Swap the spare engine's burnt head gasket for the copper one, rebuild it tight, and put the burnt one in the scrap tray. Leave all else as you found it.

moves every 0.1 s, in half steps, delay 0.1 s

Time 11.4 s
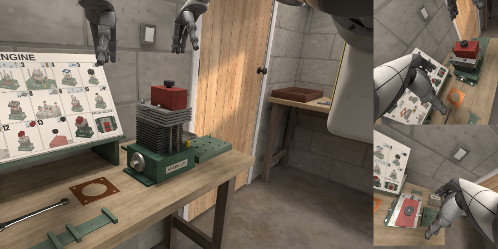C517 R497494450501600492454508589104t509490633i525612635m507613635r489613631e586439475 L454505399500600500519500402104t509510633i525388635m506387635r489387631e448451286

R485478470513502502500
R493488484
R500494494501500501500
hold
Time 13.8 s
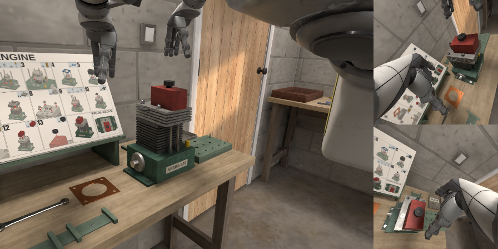C517 R494500445500600500456500590104t509490633i525612635m507613635r489613631e580446472 L454515399500600500519500402080t509510633i519388634m505441612r487436619e448461286

Lm501501490
Lm500500496r501501493
Lr500499495
hold
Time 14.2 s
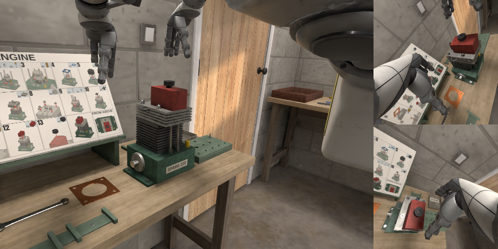C517 R494500445500600500456500590104t509490633i525612635m507613635r489613631e580446472 L454515399500600500519500402073t509510633i517389635m507452581r490458575e448461286

Rr499486501
Rr499458493
Ri501500500r500436464
Rr501452446
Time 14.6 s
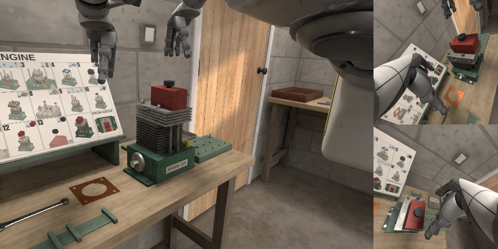C517 R494500445500600500456500590104t509490633i525612635m506613635r488592631e580446472 L454515399500600500519500402073t509510633i517389635m506453580r489456571e448461286

Rr502478456
hold
Rr501499493
Rt500503501i500499500m500499500r500501495 Lt500497500i499501500
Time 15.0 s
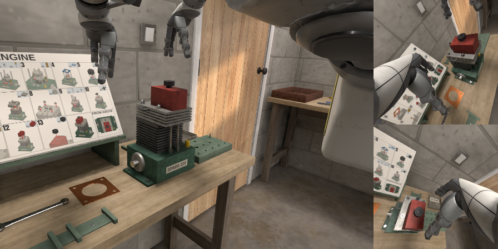C517 R494500445500600500456500590104t509490633i526612635m506613635r489543576e580446472 L454515399500600500519500402073t509510633i517389635m506453580r489456571e448461286

R500504500t501506501i500495501m500496500 Lt501494501i500504501
R497512500t501509500i500492500m500493500 Lt501492500i500507500
R496518498t502510500i500491500m500490500 Lt502491500i500507499
R494520497t502509500i500491500m500490500 Lt502490500i500507499
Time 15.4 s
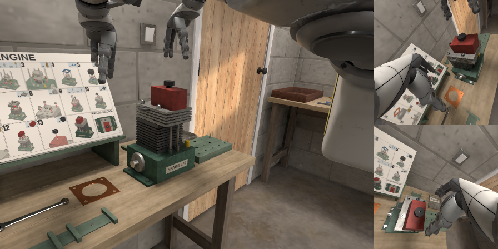C517 R493501445500600500456500590094t510497634i526606636m506608635r489543571e580447472 L454515399500600500519500402063t510504634i516396637m506453580r489456571e448461286

R494518497t502509500i500491500m500490500 Lt502490500i500507499
R496518498t502510500i500490500m500490500 Lt502490500i500508500
R496518498t502511500i500490500m500489500 Lt502490500i500510500
R496520498t502510500i500490500m500489500 Lt502489500i500510500
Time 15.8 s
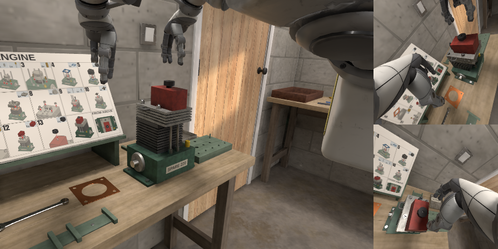C517 R491506444500600500456500590069t512509634i526594636m506595635r489544571e578449472 L454515399500600500519500402045t512491634i516406635m506453580r489456571e448461286

R494518497t500501500i500499500m500499500 Lt502490500i500510500
R496518498t500511499i499494499m500495499r500500498 Lt502491500i500510500
R496518498t500499500i500497500m500497500r500499500 Lt501493500i500511500
R499518499t500502500i500496500m500495500r500500501 Lt501494500i500511500
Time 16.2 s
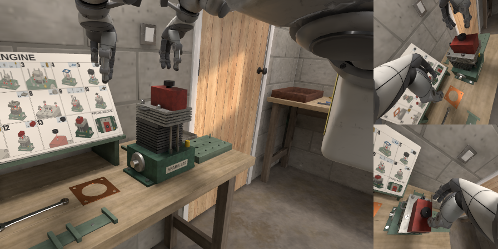C517 R490510444500600500456500590052t513518634i525586635m506587635r489544571e575452472 L454515399500600500519500402026t514478634i517419635m506453580r489456571e448461286

R499518499t500508499i500496500m500496500r500501500 Lt501493501i500504500
R501516499t500499500i500499500m501500500r500501500 Lt500498500i499504500
R503516500t500498500m501500500 Lt500498500
R503514500 Lt500496499i500505499
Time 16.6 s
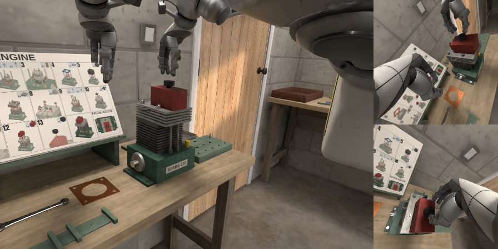C517 R489514443500600500456500590041t514524634i525580635m507582635r489544571e574455472 L454515399500600500519500402014t515471634i516428635m506453580r489456571e448461286

R503516500e497506500 Lt500501500i500501500
R503516500 Lt500499500
R504516499 Lt500493498i501508498m500500499r500500499
R504516499 Lt500501500i500501500m500500499
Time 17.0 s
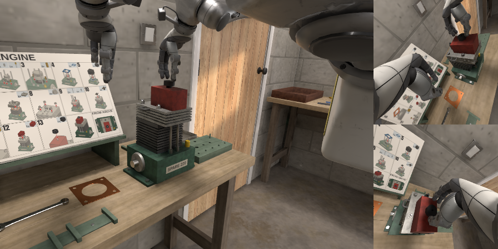C517 R489518444500600500456500590046t514520634i525581635m507582635r489544571e574456472 L454515399500600500519500402012t515470634i516430636m506453580r489456571e448461286

R503516500 Lt500501501i500497501m500500501r500500501
R503514500 Li499495501m500500501r500500501
R503510500
hold
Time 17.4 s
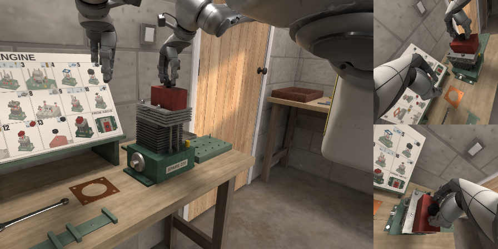C517 R489522443500600500456500590046t514520634i525581635m507582635r489544571e573458472 L454515399500600500519500402011t515469634i517431636m507453580r489456572e448461286

hold
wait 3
R506498500 L506496503
R507496502
hold
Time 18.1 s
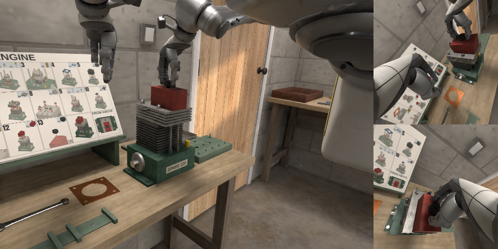C517 R489522443500600500456500590046t514520634i525581635m507582635r489544571e573459472 L454515399500600500519500402011t515469634i516431635m507453580r489456572e448461286

hold
hold
R501500499
R503504500
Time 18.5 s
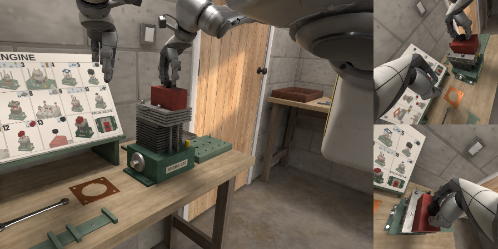C517 R489522444500600500456500590046t514520634i525581635m507582635r489544571e573459472 L455515400500600500519500402011t515469634i516431635m507453580r489456572e448461286

R503506500
R504506499
R503508497
R501508499
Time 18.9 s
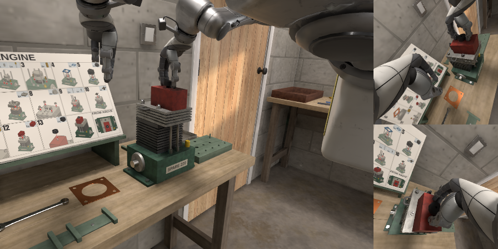C517 R489523443500600500456500590046t514520634i525581635m507582635r489544571e573459472 L455515400500600500519500402011t515469634i516431635m507453580r489456572e448461286

R503498500
Rm499500500
hold
hold
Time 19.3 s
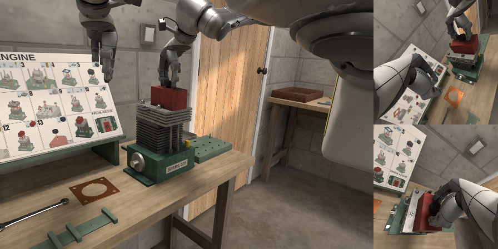C517 R489523443500600500456500590046t514520634i525582635m507582635r489544571e573460472 L455515400500600500519500402011t515469634i516431635m507453580r489456572e448461286

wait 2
R503494500i500499500
R503490497t501504500i500496500m500496500
Ri500495500
Rt501504500i500495500m500496500
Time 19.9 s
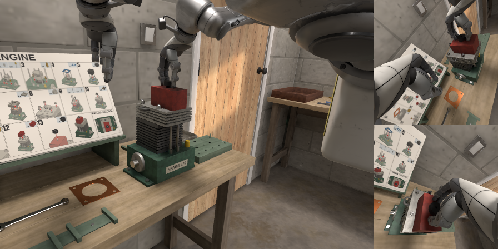C517 R489523443500600500456500590044t514521634i525580635m506581635r489544571e573459472 L455515400500600500519500402011t515469634i516431635m507453580r489456572e448461286

Rt500503500i500495500m501496500
Rt500503500i500495500m501496500
Rt500503500i500495500m500496500
Rt500503500i500498500m500495500
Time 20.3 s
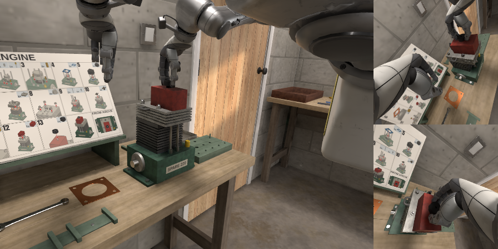C517 R489522443500600500456500590033t514525634i525574635m507575635r489544571e573459472 L455515400500600500519500402011t515469634i516431635m507453580r489456572e448461286

R503498500t500499500m499500500
Rt500504499i500497499m500498499r500500499
Rt501510498i499494498m500496498r500500497
Rt501514497i499493498m500494498
R503498500500496500500t501513497r500500497
R503498500500494500500t501513497i499493498m500494498r500500497
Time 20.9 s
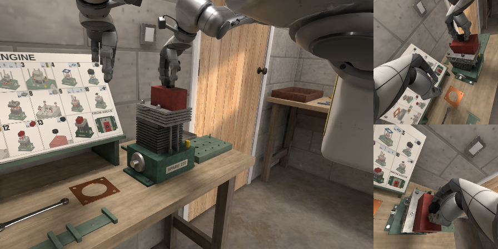C517 R489522443500600500456500590029t515527634i525571635m507573635r489544569e573459472 L455515400500600500519500402011t515469634i516431635m507453580r489456572e448461286

R503498500500498500500t501513497r500500497
R503498500500504500500t500513497r500500497
R503498500501500501500t500513497r500501497
R504498499501488501500t500513497r500501497
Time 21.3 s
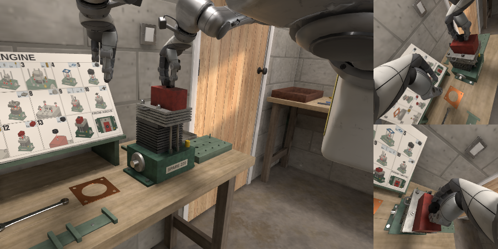C517 R489522443500600500455500589028t515527634i525571635m507573635r489544565e573459472 L455515400500600500519500402011t515469634i516431635m507453580r489456572e448461286

R504498502499450501500t500513497r500501497
R504498502497412500500t500513497r500501498e577512540
R506498500499392501500t500513497
R504498502500388503500t500513497r500501499
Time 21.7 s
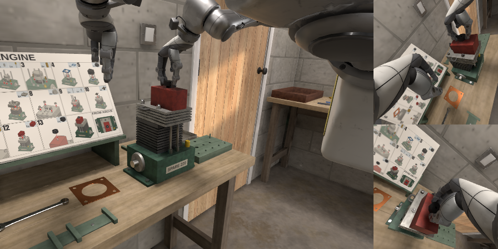C517 R489522443501600500428501569028t515527634i525571635m507573635r489546561e581460477 L455515400500600501519501402011t515469634i516431635m507453580r489456572e448461286

R503498500499388501500t500513497e566504523
R503498500499392501500t500513497
R503498503499400501500t500513497
R501498504499406501500t500513497
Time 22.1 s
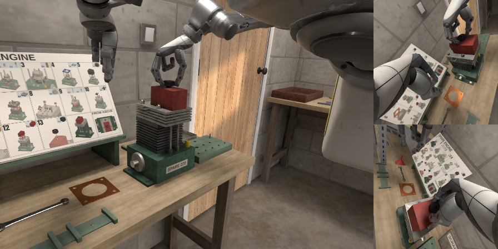C517 R489523443501600501400501496028t515527634i525571635m507573635r489546560e594461482 L455515400500600500519500402011t515469634i516431635m507453580r489456572e448461286

R500498503499406501500t500513497e476550504
R500498503499400501500t500513497i499493499e456594503
R500498503497394500500t500513497
R500498500497390500500t500513497
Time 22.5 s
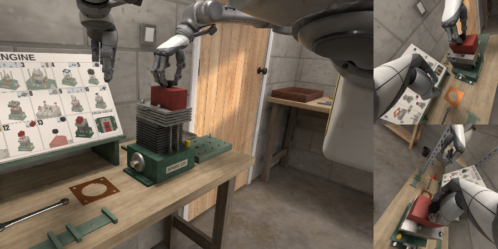C517 R489522443500600502427501432029t515527634i526572635m507573635r489546560e591469482 L455515399500600501519501402011t515469634i516431635m507453580r489456572e448461286

R499498499497404500500t500512497i499492498
R500498497499446499500t500512497
R500498497t500512497
Rt500513497
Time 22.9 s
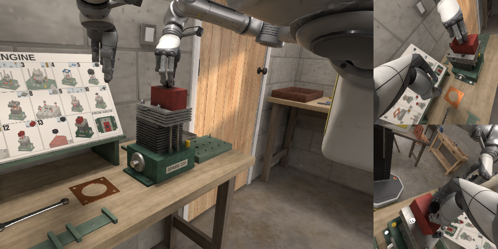C517 R489522443499600499480499402028t515527634i526571635m507573635r489546560e578477478 L455515400500600500519500402011t515469634i516431635m507453580r489456572e448461286

Rt500513497
R499498499500498500500t500513497
Rt500513497
Rt500513497
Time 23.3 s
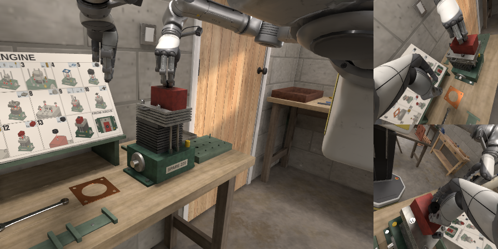C517 R489522443500600500481500402028t515527634i526571635m507573635r489546560e577477477 L455515400500600500519500402011t515469634i516431635m507453580r489456572e448461286

Rt500513497
R501498499500502500500t500508498i499495499m500497499
R501498499500506500500t500501500i500499500m500499500
R503498500500524500500t500499500i500501500m500501500
R501498501501564499500e553482521
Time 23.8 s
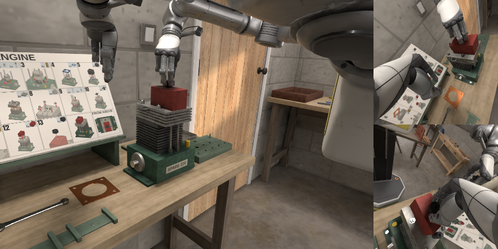C517 R489522443500600500480500402030t515526634i526572636m507573635r489546560e577477477 L455515400500600500519500402011t515469634i516431635m507453580r489456572e448461286

R504498502500596500500t500499500i500501500m500501500
R506496500501604501500i500501500m500501500
R506496500500602503500t499496500i499503500m500504500
R504498499500600503500t500497500i499504500m500504500
